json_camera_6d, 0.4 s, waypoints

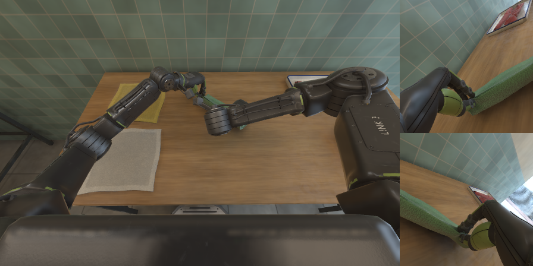R 147 -62 585, 21 29 93, 66 -75 8, 1, tips 13 34 125, 25 48 125, 8 52 126, -10 43 56, -22 42 51. L 7 -180 662, 25 34 91, -66 74 -9, 0, tips 18 -35 125, 25 -50 126, 6 -49 124, -10 -42 56, -22 -42 51. Base. Head 0 57. Camera 541, 0 -54 -84
{"right": {"position": [0.147, -0.062, 0.585], "rotation": [-0.721, -0.601, 0.346, 0.660, -0.747, 0.078], "gripper": 0.001, "thumb": [0.013, 0.034, 0.125], "index": [0.025, 0.048, 0.125], "middle": [0.008, 0.052, 0.126], "ring": [-0.010, 0.043, 0.056], "little": [-0.022, 0.042, 0.051]}, "left": {"position": [0.007, -0.180, 0.662], "rotation": [0.704, 0.580, -0.410, -0.664, 0.742, -0.091], "gripper": 0.000, "thumb": [0.018, -0.035, 0.125], "index": [0.025, -0.050, 0.126], "middle": [0.006, -0.049, 0.124], "ring": [-0.010, -0.042, 0.056], "little": [-0.022, -0.042, 0.051]}, "base": [0.000, 0.000, 0.000], "head": [-0.002, 0.999]}

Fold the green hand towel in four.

{"right": {"position": [0.141, -0.053, 0.587], "rotation": [-0.720, -0.602, 0.345, 0.655, -0.754, 0.050], "gripper": 0.000, "thumb": [0.016, 0.056, 0.118], "index": [0.021, 0.039, 0.122], "middle": [0.006, 0.042, 0.121], "ring": [-0.010, 0.043, 0.056], "little": [-0.021, 0.041, 0.052]}, "left": {"position": [0.001, -0.172, 0.664], "rotation": [0.702, 0.587, -0.404, -0.662, 0.747, -0.063], "gripper": 0.000, "thumb": [0.017, -0.056, 0.118], "index": [0.021, -0.040, 0.121], "middle": [0.005, -0.044, 0.121], "ring": [-0.010, -0.042, 0.056], "little": [-0.021, -0.041, 0.052]}, "base": [0.000, 0.000, 0.000], "head": [-0.010, 0.996]}
